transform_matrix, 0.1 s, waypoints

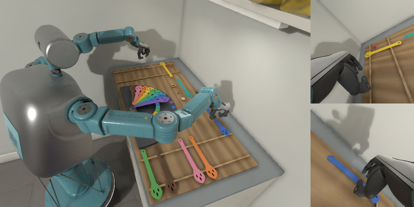R 660 -571 34, -2 -3 -100, 85 -52 0, 13, tips 17 27 106, 17 67 108, 6 43 74. L 757 73 123, 0 0 -100, -100 -1 0, 13, tips 17 -28 106, 17 -67 108, 6 -43 74. Base. Camera -49 -745 719, 56 49 -67, 66 -75 1
right matrix: 0.521 0.853 -0.017 0.660 0.853 -0.521 -0.030 -0.571 -0.035 0.001 -0.999 0.034; gripper: 0.013; thumb: 0.017 0.027 0.106; index: 0.017 0.067 0.108; middle: 0.006 0.043 0.074
left matrix: 0.013 -1.000 -0.001 0.757 -1.000 -0.013 0.000 0.073 0.000 0.001 -1.000 0.123; gripper: 0.013; thumb: 0.017 -0.028 0.106; index: 0.017 -0.067 0.108; middle: 0.006 -0.043 0.074
base: 0.000 0.000 0.000

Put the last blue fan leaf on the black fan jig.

right matrix: 0.514 0.857 -0.023 0.660 0.857 -0.515 -0.031 -0.570 -0.038 -0.004 -0.999 0.020; thumb: 0.017 0.027 0.107
left matrix: -0.003 -1.000 -0.003 0.757 -1.000 0.003 0.000 0.073 0.000 0.003 -1.000 0.123; thumb: 0.018 -0.028 0.108; middle: 0.006 -0.044 0.073
